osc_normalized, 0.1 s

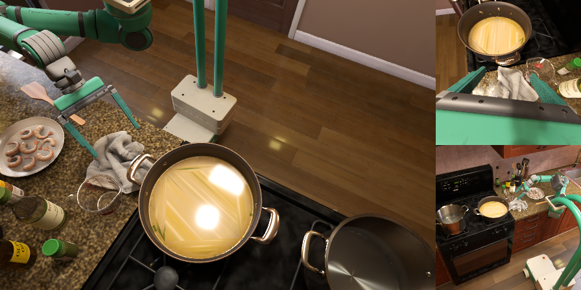R 449 264 1236, 13 62 -77, 96 -27 -6, 128. Camera 613 707 1900, -41 -24 -88, -54 84 2

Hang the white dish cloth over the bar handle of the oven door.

[0.053, -0.086, 0.005, 0.013, -0.017, -0.048, -1.00]
